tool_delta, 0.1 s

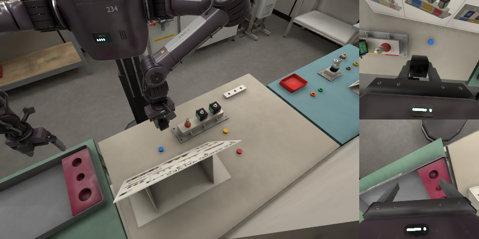R -530 618 301, 0 100 0, 98 0 18, 110. L -88 634 439, 0 100 0, -86 -1 -51, 42. Base. Camera 1620, -2 81 58, 100 2 0

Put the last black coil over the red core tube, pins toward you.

R500500500 L510440492501500500490 B500500500
